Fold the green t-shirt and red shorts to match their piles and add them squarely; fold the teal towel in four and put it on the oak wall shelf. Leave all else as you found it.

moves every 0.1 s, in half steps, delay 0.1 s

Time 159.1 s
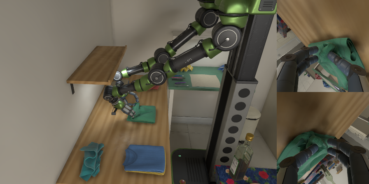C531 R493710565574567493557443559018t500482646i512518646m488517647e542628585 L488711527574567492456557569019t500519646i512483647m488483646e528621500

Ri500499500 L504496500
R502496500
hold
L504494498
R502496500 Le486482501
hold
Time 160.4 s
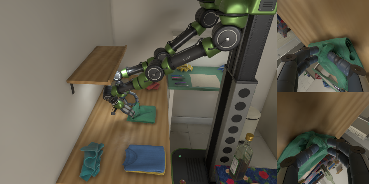C531 R493710565574567493557443559018t500482646i512517646m488517647e541628585 L487711528574567492456557569019t500519646i512483647m488483646e525617501

R483488509502502526500 L488484493504498526500t500498500i500502500m500502500
R481486511504500532500i500504500 L487480489504498534500t500495498i500504499m500504499
R481484513503500538500 L485478489503500538500t500501500i500499500m500499500
R481484511501498538500 L483482491503502538500t500501501i500499501m500499501
R483488511501498540500 L482486495505502538500t500502501
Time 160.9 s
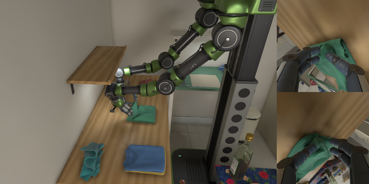C531 R488708567559581494568455558029t500476646i512523647m488523647e553639586 L483708526558581495445545570012t500514644i512486646m488486646e544638495

R483488509501496540500 L482488495505502538500
R487490509503496540500 L484490493505502540500
R491490509503496540500 L488490493505504540500
R495490510503496540500 L493490491505504540500
R499488510501496538500 L499488492505504538500
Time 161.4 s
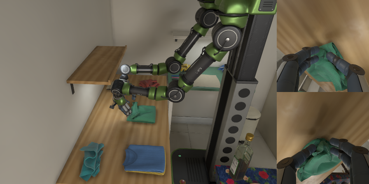C531 R484707569534594497577475559029t500476646i512523647m488523647e567648587 L479706525533594497436525573015t500516645i512485647m488484647e557647492

R505484510501494538500 L505484488503508538500
R511480511503490538500 L509480487503510538500
R517476511503488538500 L515476485503512538500
R523472512503486538500 L519472483503514538500
R529470514503486536500 L525470482503514536500
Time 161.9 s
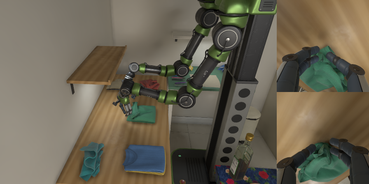C531 R485703571507600500577495563029t500476646i512523647m488523647e582654589 L479703523506600499437505577014t500516645i512485647m488484647e572654488

R533470514503486536500 L528470480503514536500
R535470517504486532500 L532470478504514532500
R539472517504484528500 L536472476502516528500
R545472517504482522500 L542472475500518524500
R553474518507482521500 L548474473499518520500
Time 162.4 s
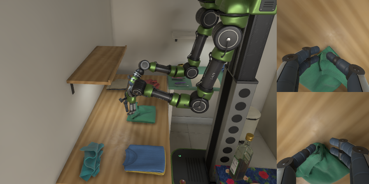C531 R491697574483599502569511571029t500476646i512523647m488523647e599658590 L484697519482598502446489583014t500516645i512485647m488484647e588658483

R561474518507482517500 L558474470497520518500
R569476519507482515500 L562476468497520516500
R563480517505484512500 L558480472497516514500
R551484514503488510500 L546484477497512510500
R529490508502492506500 L529490488
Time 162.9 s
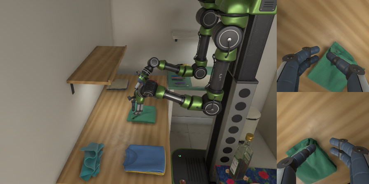C531 R503692578471596503558515580029t500476646i512523647m488523647e615659591 L495692513471596504459484590014t500516645i512485647m488484647e603659480

R514496503 L515496493
hold
L502500500500500500500
hold
hold
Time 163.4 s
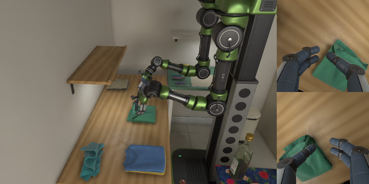C531 R505692579469595503556516581029t500476646i512523647m488523647e617659591 L497691511470595504461484591014t500516645i512485647m488484647e605659480

R505500488502496500500t500492500i500508500m500508500 L510502503504502500500t500498499i500503499m500503499
R506504478504492498500t500483500i500516500m500516500 L518508507506502500500t500491497i500508497m500508497
R507510464504486498500t500476500i500523500m500524500 L527514512512504501500t500497499i500503499m500503499
R507512454504484498500t500473500i500527500m500527500 L535518515514506503500t500491496i500508497m500507497
R508514450506480498500 L537518519518508503500t500501500i500500501m500500501
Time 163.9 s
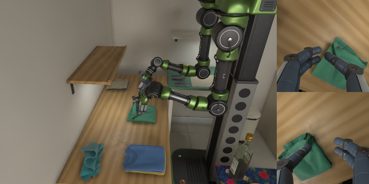C531 R506693575470595503552514584065t500458646i512540647m488540647e616659591 L500693513469595508463480591004t500511644i512489645m488489645e609658479

R508514448506480496500 L539520521518508501500t500494498i500505498m500505498
R508516450506478496500i500504499 L536520523518506501500t500504502i500498501m500498501
R507516452506480496500 L534522523518506501500t500497500i500503499m500503499
R507516454506480498500 L532522524518506501500t500506503i500496502m500496502
R505514456506480498500 L530522526518506501500i500496502
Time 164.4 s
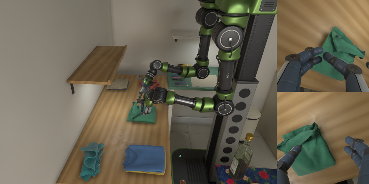C531 R507696565472596503540509591095t500443646i512556647m488555647e614659591 L507697517469593521467469589000t500508643i512492645m488492645e616657479

R505514458504480498500 L530522528518508501500
R505516460504480496500 L530524528518508503500
R505516460504482496500 L528524530518506503500
R503514460504486496500 L528522532518504503500
R503514460502488498500 L527522538518504501500
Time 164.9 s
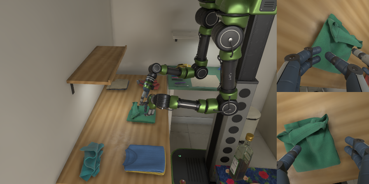C531 R507699556473596503527504596096t500443646i512556647m488555647e610659590 L513702524469589534472457586008t500513645i512488647m488488646e621656478

R503514462502490498500 L527522542518504501500
R505514462502490498500 L527524546518504501500
R503514464502490498500 L527524546518504501500
R502514466502490496500 L523526542518504501500
R502516472502490496500 L520526535516504503500
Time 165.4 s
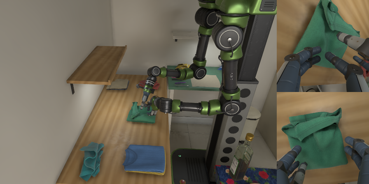C531 R508703548474597503520502598096t500443646i512556647m488556647e607659589 L518707533469583546475447581008t500513645i512488647m488488646e623656476

R504520478502490498500 L514528529516504503500
R501524484500490498500 L511530521514504503500
R501532490 L507534513510502501500
R500538494 L505536508
R500538498 L504534504
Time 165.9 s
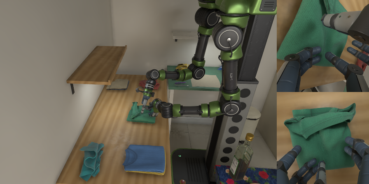C531 R508709544476597503513501599096t500443646i512556647m488556647e605658588 L521714538470578554477439576008t500513645i512488647m488488646e622656476

R500532498 L502528502
R500520500
L502508500
hold
Lm500498501
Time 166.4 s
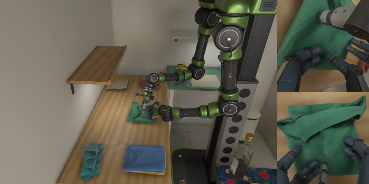C531 R507713544476597502513501599096t500443646i512556647m488556647e604658588 L521718538470578554477439576008t500513645i512488647m488489646e621656476

hold
hold
hold
Lm500497501
R500498500 Li500499500
hold
hold
Lm500497501
hold
Lm500496501
R502500500
hold
Li500498500
hold
hold
Li500499501
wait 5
R496500500
R492500501
R484502501
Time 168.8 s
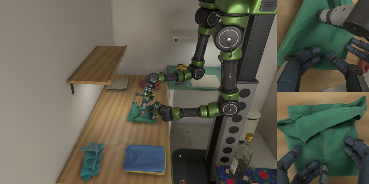C531 R506713544476597502513501599096t500443646i512556647m488556647e604658588 L521718538470578554477439576008t500513645i512488647m488488647e621656476

R480502503
R478502502
R478502502
R478500502 Lm500496500
R476500502 L502498500
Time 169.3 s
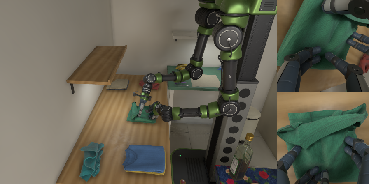C531 R501714544476597502513501599096t500443646i512556647m488556647e599658587 L521718538470578554477439576008t500513645i512488647m488488646e621656476

R476498502
R478500502
R478496502502500502500 Lm500497501
R478496502
R478494502
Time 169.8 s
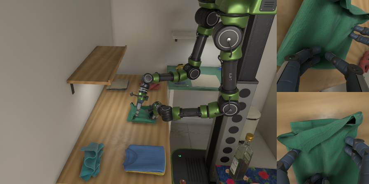C531 R496714545476597503513500599096t500443646i512556646m488556647e595657586 L521717538470578554477439576009t500513645i512488647m488487646e621656476

R476492502 Lm500498502
R476492502
R478492502
R478494502
R476494502 Li500500499
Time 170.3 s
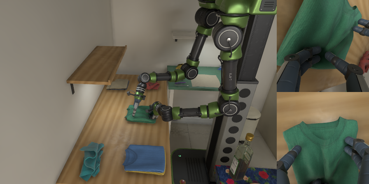C531 R491712545476597503513500599096t500443646i512556646m488556647e591656585 L521717538470578554477439576009t500513645i512488647m488487647e621656476

R476498502498500496500 Lm500498500
R476498502
R476498502498500494500 Li500499500
R478500502500500494500 Li500499501m500498500
R476498502500500494500
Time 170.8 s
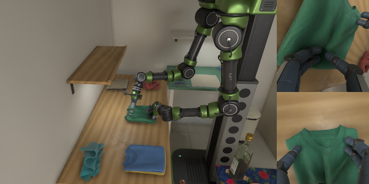C531 R486712546479598502513500599096t500443646i512556646m488556647e584655584 L521717538470578554477439576008t500513645i512488646m488488647e621656476

R478500502500500494500
R480500503498500494500
R486502503
R492500501
Lm500499501
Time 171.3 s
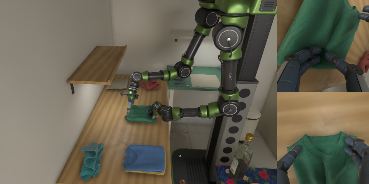C531 R482713546482598502513500599096t500443646i512556646m488556647e578653583 L521717538470578554477439576008t500513645i512488647m488488646e621656476

hold
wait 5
R502502500500500496500
R504506500500500494500
R506512500499500490500
R508516501499500488500
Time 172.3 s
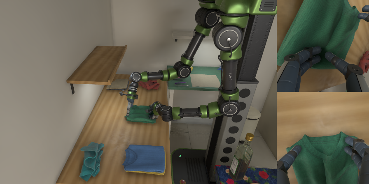C531 R483714546485599502513500599096t500443646i512556646m488556647e577652583 L521717538470578554477439576008t500513645i512488647m488488647e621656476

R508518501499500486500 Lm500498500
R506516500499500488500
R506514500499500490500 Li500500501
R506510500499500492500
hold
